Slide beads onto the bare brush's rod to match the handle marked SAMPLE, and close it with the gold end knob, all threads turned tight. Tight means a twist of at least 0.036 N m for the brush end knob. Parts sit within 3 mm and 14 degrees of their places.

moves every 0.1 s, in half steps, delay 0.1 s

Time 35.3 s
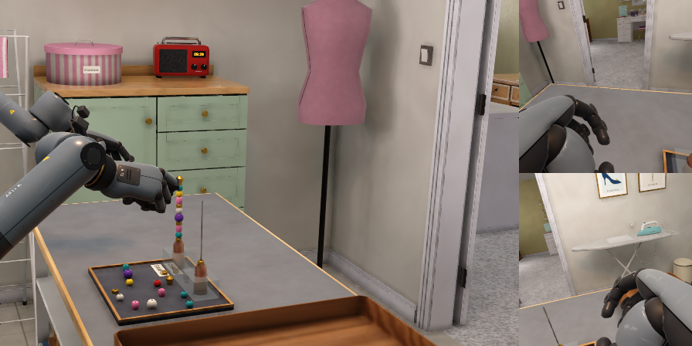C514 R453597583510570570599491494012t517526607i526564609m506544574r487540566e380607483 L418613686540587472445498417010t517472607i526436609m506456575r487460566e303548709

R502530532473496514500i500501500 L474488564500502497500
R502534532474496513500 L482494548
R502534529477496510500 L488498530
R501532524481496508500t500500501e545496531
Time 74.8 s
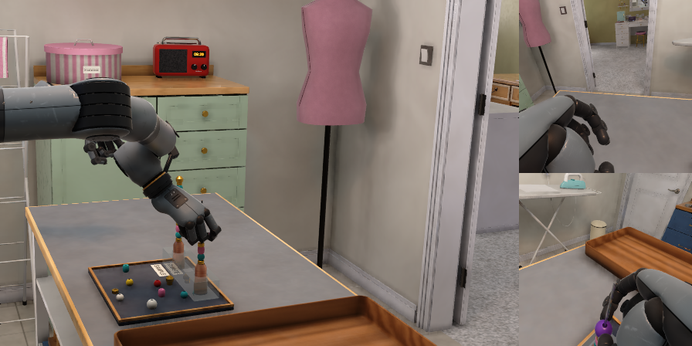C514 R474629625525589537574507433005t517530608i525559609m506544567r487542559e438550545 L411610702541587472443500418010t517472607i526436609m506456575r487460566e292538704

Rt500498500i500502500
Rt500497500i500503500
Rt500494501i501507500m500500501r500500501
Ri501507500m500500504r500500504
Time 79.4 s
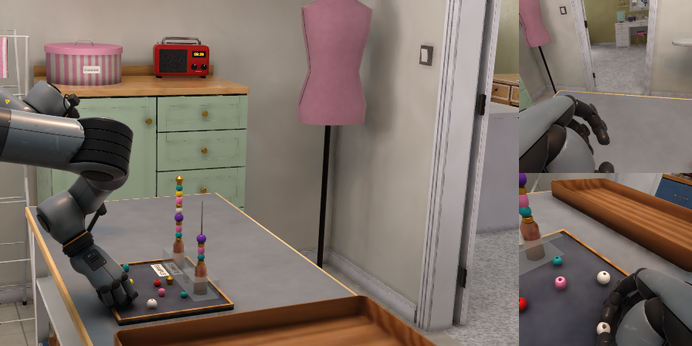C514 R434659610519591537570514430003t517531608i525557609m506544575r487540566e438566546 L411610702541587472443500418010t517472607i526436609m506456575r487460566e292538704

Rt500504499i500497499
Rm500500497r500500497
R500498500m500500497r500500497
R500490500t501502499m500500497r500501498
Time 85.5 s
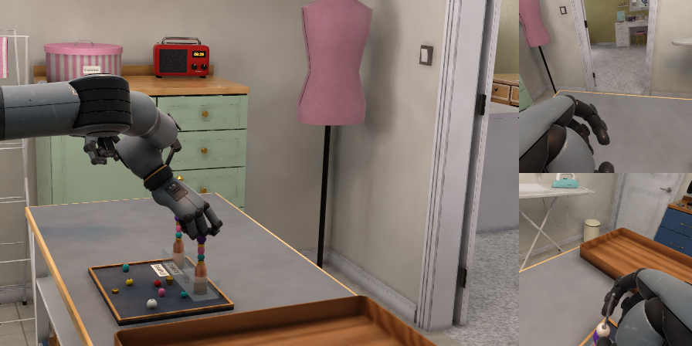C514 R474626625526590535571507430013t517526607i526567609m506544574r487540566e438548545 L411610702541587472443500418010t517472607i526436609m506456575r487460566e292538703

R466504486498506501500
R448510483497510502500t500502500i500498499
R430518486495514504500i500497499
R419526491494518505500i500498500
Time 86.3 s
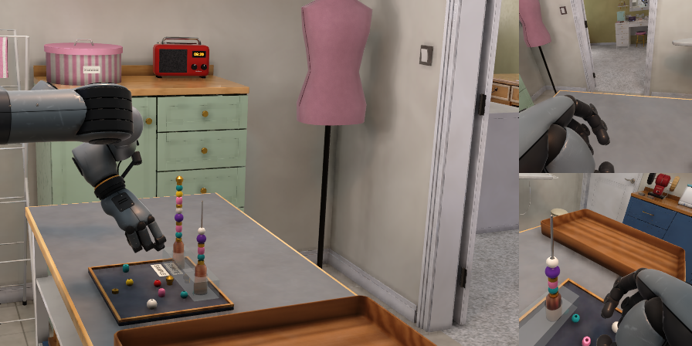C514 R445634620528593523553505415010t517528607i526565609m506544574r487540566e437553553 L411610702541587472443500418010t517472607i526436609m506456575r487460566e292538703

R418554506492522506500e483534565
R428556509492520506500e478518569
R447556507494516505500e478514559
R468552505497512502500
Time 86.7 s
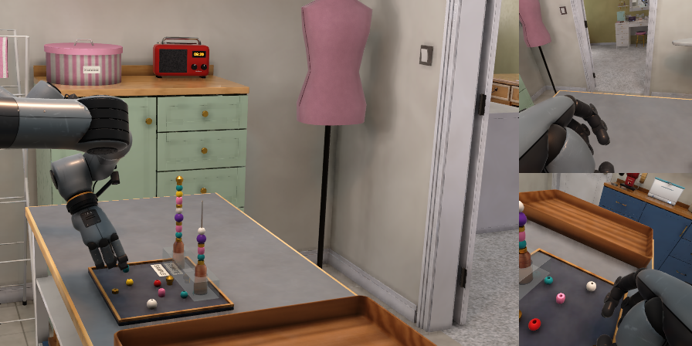C514 R429646621527595513538502408010t517528607i526565609m506544574r487540566e434560567 L411610702541587472443500418010t517472607i526436609m506456575r487460566e292538704

R488540502
R499528498500504503500
R502514499
hold
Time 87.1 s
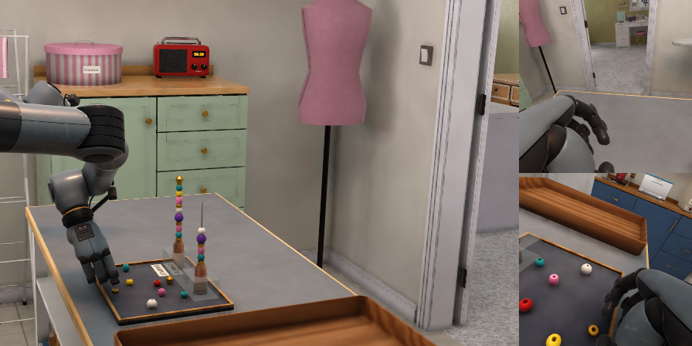C514 R426654621527596510533501406010t517528607i526565609m506544574r487540566e431565572 L412610702541587472443500418010t517472607i526436609m506456575r487460566e292538704

hold
R500500500
hold
hold
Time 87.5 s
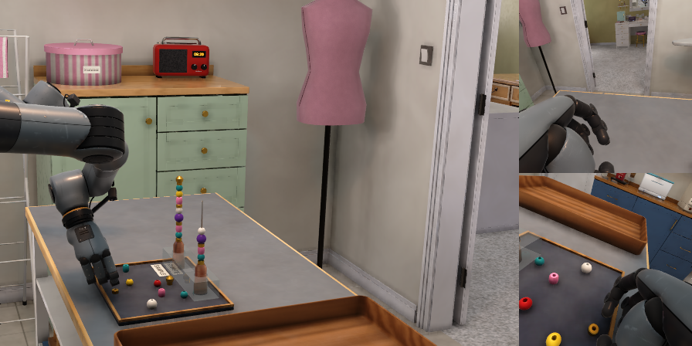C514 R426654621527596511534501406010t517528607i526565609m506544574r487540566e431565572 L411610702541587472443500418010t517472607i526436609m506456575r487460566e292538704

R508510497
R512518493
R513524494
R510524497
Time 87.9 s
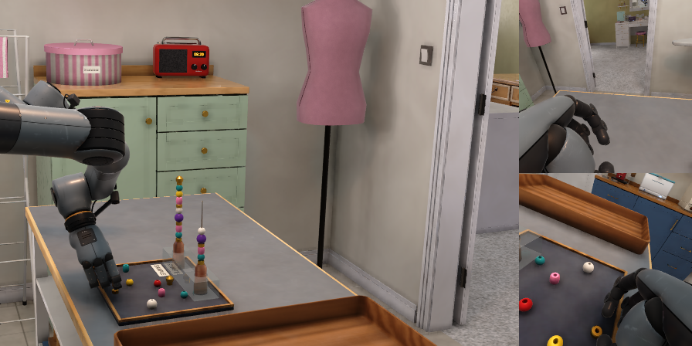C514 R428656620527596510534501406010t517528607i526565609m506544574r487540566e431566572 L411610702541587472443500418010t517472607i526436609m506456575r487460566e292538704

R504520499
R503514500
R500508500
hold
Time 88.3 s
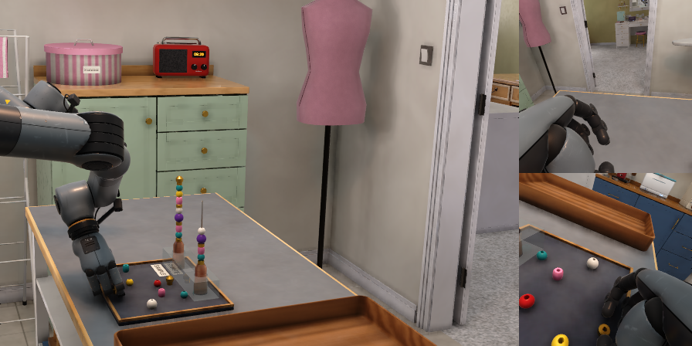C514 R429660620527596510533501406010t517528607i526565609m506544574r487540566e431568572 L411610702541587472443500418010t517472607i526436609m506456575r487460566e292538704

Rt500502500i500497500
Rt500504500i500495500
R500502500
Ri500495500
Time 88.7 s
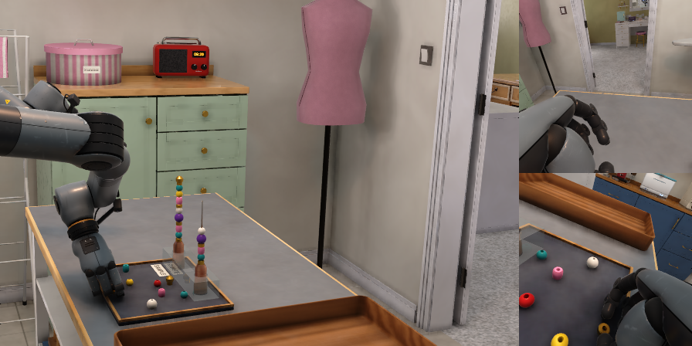C514 R429660620527596511534501406006t518530607i525562609m506544574r487540566e431568572 L411610702541587472443500418010t517472607i526436609m506456575r487460566e292538704

Rt500502500i500495500
Ri500495500
Rt500502500i500499500
Rt500500499i500499499
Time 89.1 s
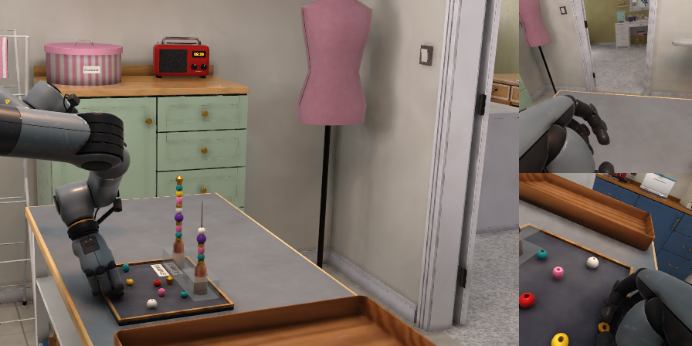C514 R429660620527596511534501406002t518532607i525557609m506544574r487540566e431568572 L411610702541587472443500418010t517472607i526436609m506456575r487460566e292538704

Rt500502499i500498498m500500497r500500497
hold
R500500500i500497499m500500497r500500497
R499492498m500500497r500500497
R500482497500498500500i500498500m500500497r500501498
R509466498500496500500
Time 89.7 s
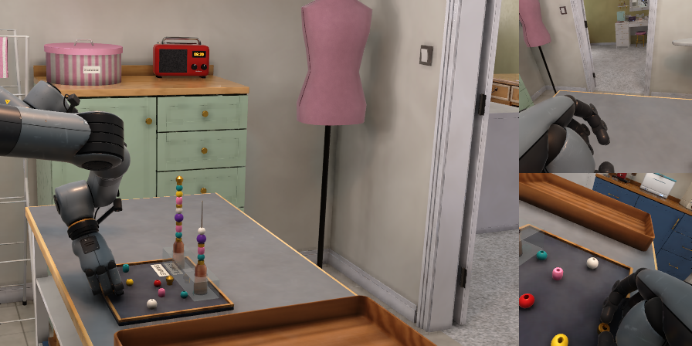C514 R429659620527596511534501406002t517532607i525557608m506544571r487540563e431568572 L411610702541587472443500418010t517472607i526436609m506456575r487460566e292538704

R518452496500496500500i500498499
R532440495500494500500t500502499
R545430495500490500500
R555426495500490500500
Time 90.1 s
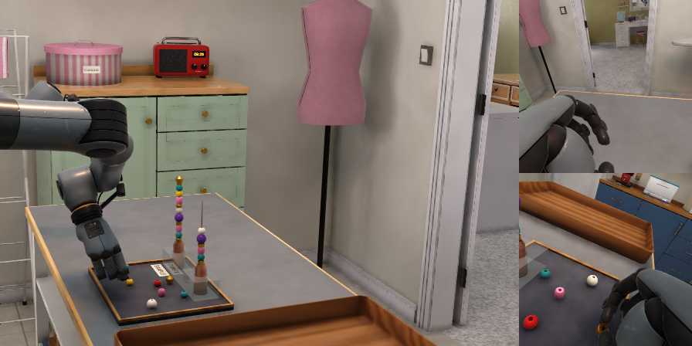C514 R433649619526596512537501407001t517532607i525556609m506544569r487541561e433560568 L411610702541587472443500418010t517472607i526436609m506456575r487460566e292538704

R557428495499490498500
R562428497499488498500
R564430497500486500500
R566432499500488500500
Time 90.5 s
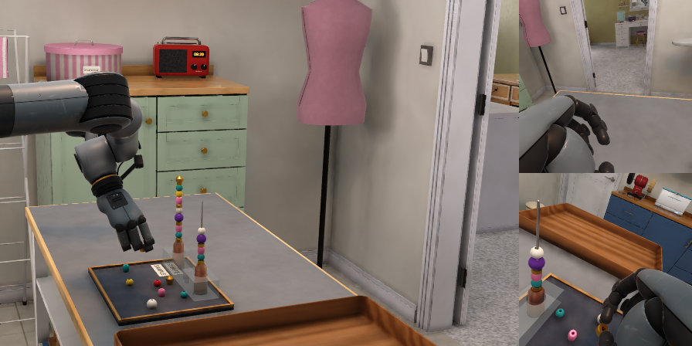C514 R445632619525596514545501411001t517532607i525556609m506544569r487541561e435548560 L411610702541587472443500418010t517472607i526436609m506456575r487460566e292538704

R567432501500488500500
R567436503500490500500
R563440506500490500500
R556450509502492499500
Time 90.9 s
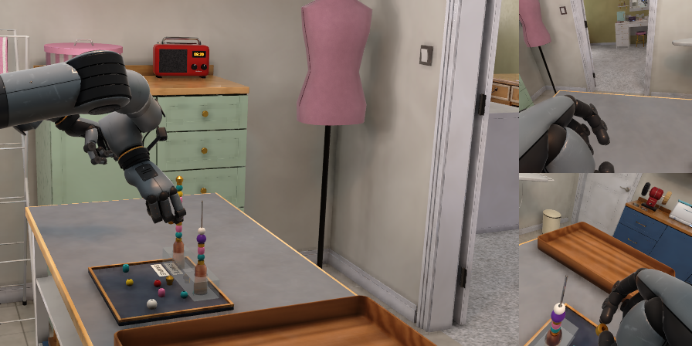C514 R460617619523596516553501415001t517532607i525556609m506544569r487541561e436539553 L411610702541587472443500418010t517472607i526436609m506456575r487460566e292538704

R546462510500496497500
R530474509499498498500
R517486509500498500500
R509494505
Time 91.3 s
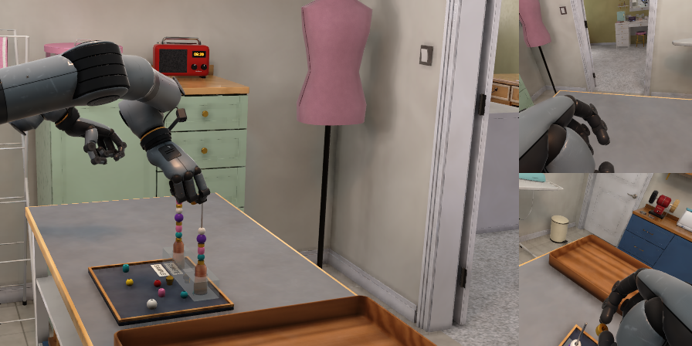C514 R470608621523596517556501417001t517532607i525556609m506544569r487541561e435536552 L411610702541587472443500418010t517472607i526436609m506456575r487460566e292538704

hold
hold
R499500498
R501496502498500501500
R508496507492500512500
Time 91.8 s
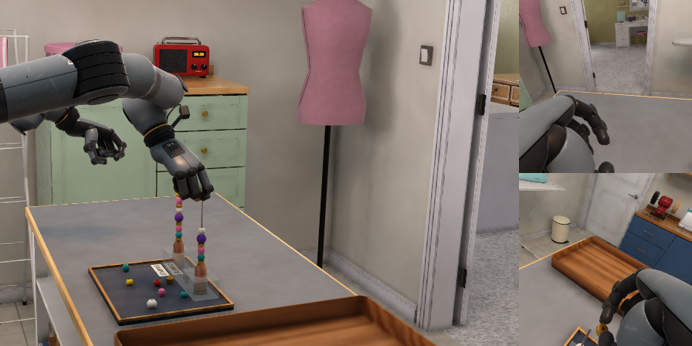C514 R471607622523596517557501418001t517532607i525556609m506544569r487541561e435536552 L411610702541587472443500418010t517472607i526436609m506456575r487460566e292538704

R513498510486500521500
R513502510485498522500
R510502510486498518500
R505502503493500511500
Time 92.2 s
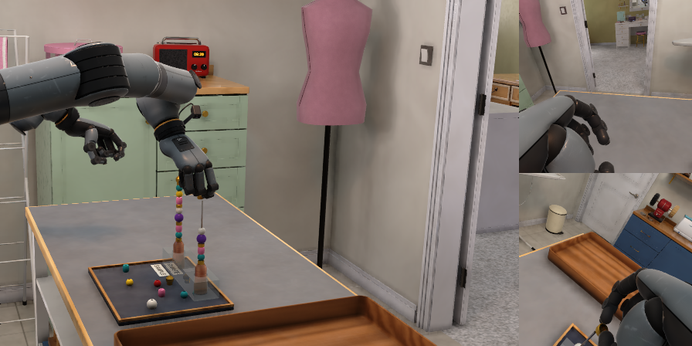C514 R473606624511599508557501418001t517532607i525556609m506544569r487541561e434538557 L411610702541587472443500418010t517472607i526436609m506456575r487460566e292538704

R500504500
R499508498
R500510500
R501510502
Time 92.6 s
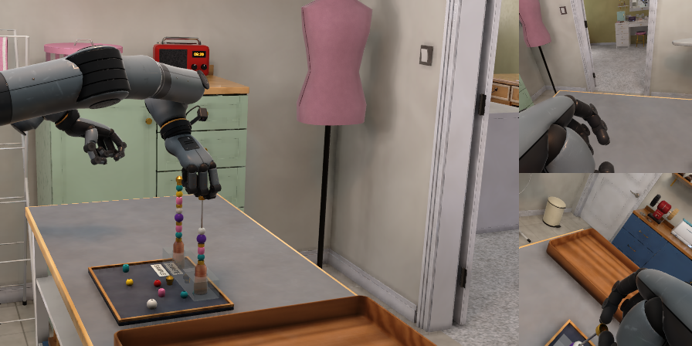C514 R473607624506600505557501418001t517532607i525556609m506544569r487541561e434539560 L411610702541587472443500418010t517472607i526436609m506456575r487460566e292538704

R501508502
hold
R499502498
hold
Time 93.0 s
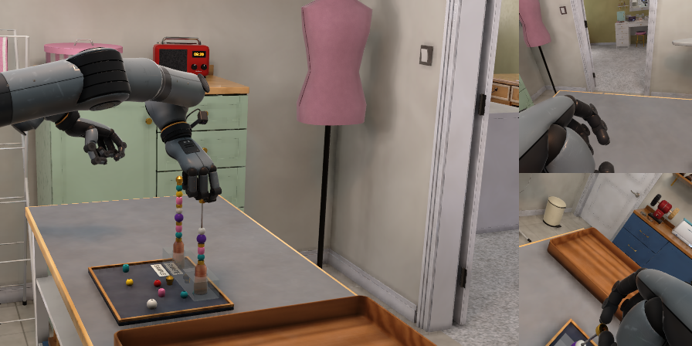C514 R474608624506600505557501418001t517532607i525556609m506544569r487541561e434540560 L412610702541587472443500418010t517472607i526436609m506456575r487460566e292538704

hold
R500504500502500499500
R500506500503500495500
R499510498505500491500
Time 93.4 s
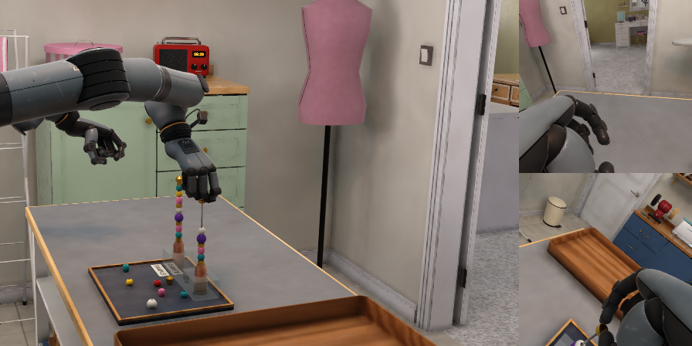C514 R473609624507600506557501418001t517532607i525556609m506544569r487541561e434540560 L411610702541587472443500418010t517472607i526436609m506456575r487460566e292538704

R499514498508500488500
R497520500510500484500
R499522498514500482500
R497526500514500479500
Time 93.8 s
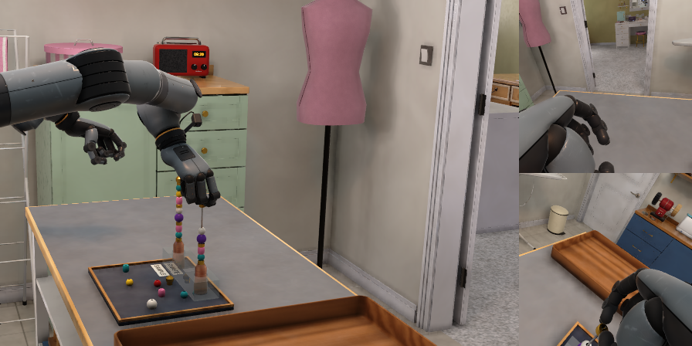C514 R474611624516598512557501418001t517532607i525556609m506544569r487541561e435540557 L411610702541587472443500418010t517472607i526436609m506456575r487460566e292538704

R496528498514500479500
R499532498510500487500
R500534500
R500528500
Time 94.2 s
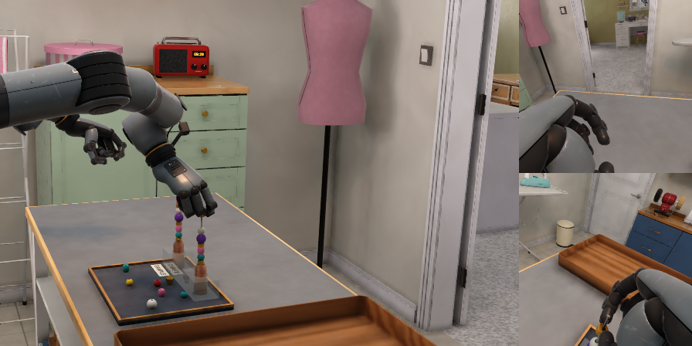C514 R474617624529593521557501418001t517533607i525556609m506544569r487541561e436541555 L411610702541587472443500418010t517472607i526436609m506456575r487460566e292538704

R500520500t501502500
R500512500t500501500i500499500
Rt500499500i500501500
Rt500498500i500502500
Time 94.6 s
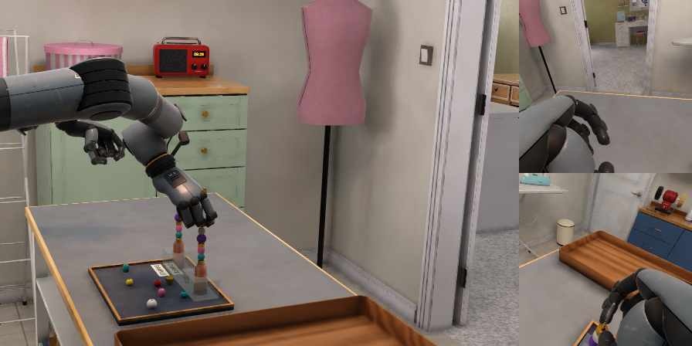C514 R474622625529593521557501418001t517533607i525556609m506544569r487541561e436543556 L412610702541587472443500418010t517472607i526436609m506456575r487460566e292538704

Rt500497500i500503500
Rt500493501i501508500m500500502r500500502
Rt500495500i501508500m500500504r500499504
Rt500497500m500500505
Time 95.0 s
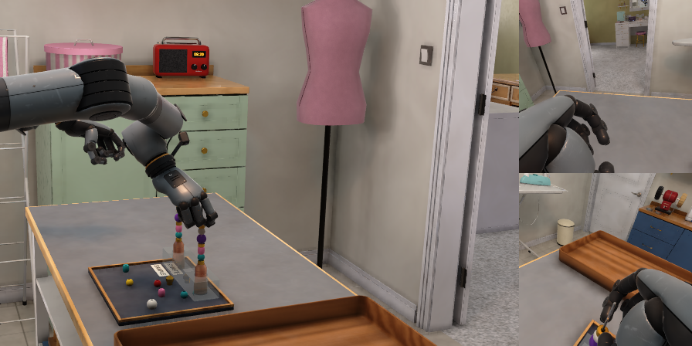C514 R474622625529593521557501418006t517529607i525560609m506544569r487541562e436543556 L411610702541587472443500418010t517472607i526436609m506456575r487460566e292538704

Rm500500504r500500503
Rr500500502
hold
hold
R499502498
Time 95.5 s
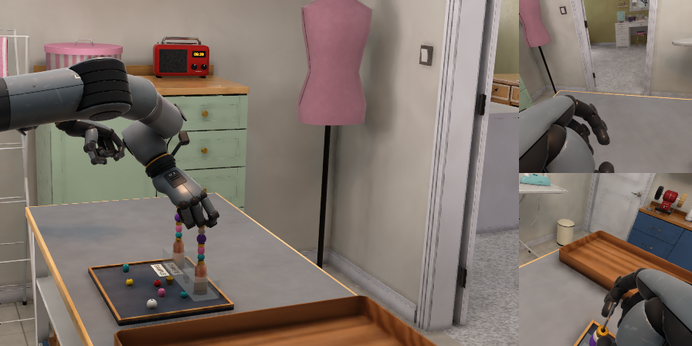C514 R474622625529593521557501418012t517527607i526566609m506544574r487540567e436543556 L411610702541587472443500418010t517472607i526436609m506456575r487460566e292538704

R492502496
R485502491
R472506484502502499500
R458514480502504499500
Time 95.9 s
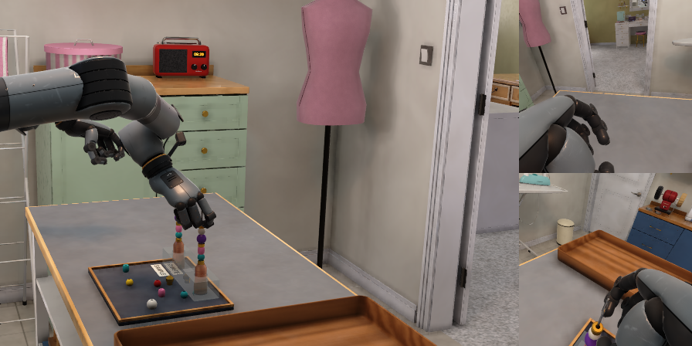C514 R471622623529593522557501418012t517527607i526566609m506544574r487540567e436543555 L411610702541587472443500418010t517472607i526436609m506456575r487460566e292538704

R445530479503504498500t500501500
R437546481503506498500
R436560484503506498500
R443570489505506496500
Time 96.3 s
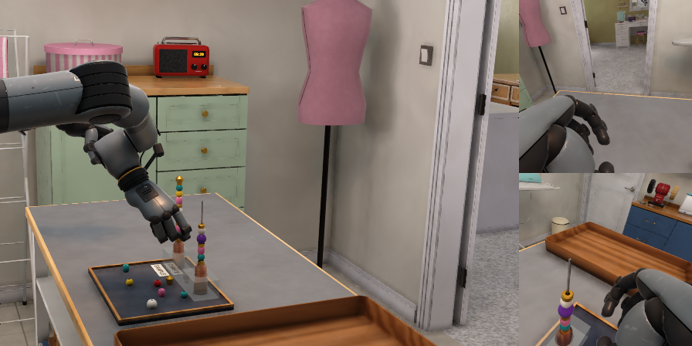C514 R459629619532592523554502416011t517527607i526566609m506544574r487540567e436544553 L411610702541587472443500418010t517472607i526436609m506456575r487460566e292538704

R452574494506506498500
R465576497504506499500
R482568499502504499500
R496556501502502499500
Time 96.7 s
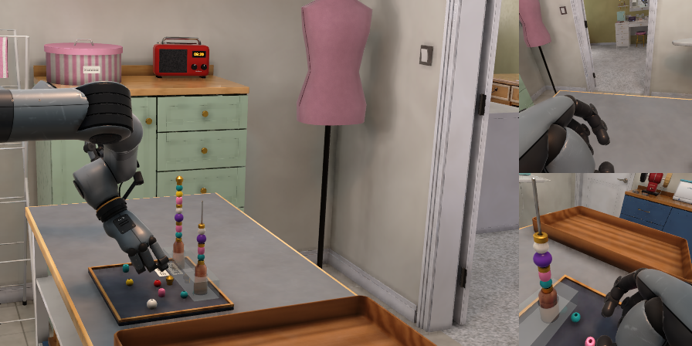C514 R450645618534591524551504414011t517527607i526566609m506544574r487540567e436553558 L411610702541587472443500418010t517472607i526436609m506456575r487460566e292538704

R504538502502502499500
R506524501
hold
R500504500
